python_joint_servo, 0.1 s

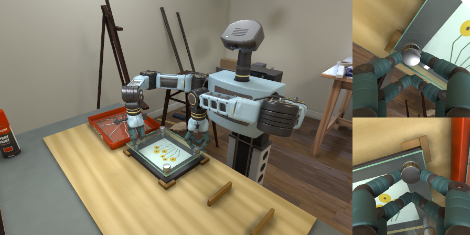R joints 96 53 -86 101 -85 97 -27, 480 -233 81, 0 0 -100, -26 -97 0, 20, tips 19 -18 130, 19 18 131, -19 5 126, -19 -5 126. L joints 111 17 -95 117 -72 82 44, 314 -16 82, 0 0 -100, 60 -80 0, 20, tips 19 18 130, 19 -18 131, -19 -5 126, -19 4 126. Torso joints 724. Base. Camera 871 495 613, -58 -67 -47, -75 66 -2
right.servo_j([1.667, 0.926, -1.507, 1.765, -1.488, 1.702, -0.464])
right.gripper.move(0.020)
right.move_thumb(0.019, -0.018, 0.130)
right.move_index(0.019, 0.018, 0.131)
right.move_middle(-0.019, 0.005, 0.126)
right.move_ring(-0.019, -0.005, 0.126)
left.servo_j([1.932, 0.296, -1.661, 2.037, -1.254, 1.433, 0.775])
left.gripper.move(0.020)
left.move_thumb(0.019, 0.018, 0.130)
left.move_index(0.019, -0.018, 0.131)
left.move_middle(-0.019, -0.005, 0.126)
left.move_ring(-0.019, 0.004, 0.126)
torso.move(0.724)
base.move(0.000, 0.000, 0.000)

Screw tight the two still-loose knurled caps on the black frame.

right.servo_j([1.700, 0.886, -1.545, 1.731, -1.470, 1.688, 0.141])
right.gripper.move(0.006)
right.move_thumb(0.019, 0.015, 0.112)
right.move_index(0.019, -0.028, 0.097)
right.move_middle(-0.019, -0.025, 0.101)
right.move_ring(-0.019, 0.025, 0.101)
left.servo_j([1.875, 0.341, -1.609, 2.078, -1.290, 1.484, 0.183])
left.gripper.move(0.006)
left.move_thumb(0.019, -0.013, 0.111)
left.move_index(0.019, 0.027, 0.097)
left.move_middle(-0.019, 0.025, 0.101)
left.move_ring(-0.019, -0.026, 0.101)
